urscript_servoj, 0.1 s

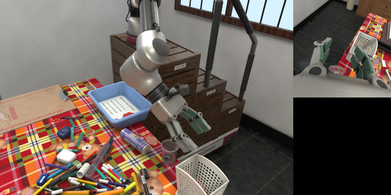R joints -60 63 52 57 49 100, 576 698 149, -34 68 -65, 93 34 -13, 68. Camera 974 1056 612, -46 -70 -54, -84 55 0
servoj([-1.0448, 1.0968, 0.9133, 0.9911, 0.8580, 1.7461])
rq_move(100)

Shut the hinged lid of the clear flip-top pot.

servoj([-1.1170, 1.0733, 0.9249, 0.7148, 0.7744, 1.9351])
rq_move(191)
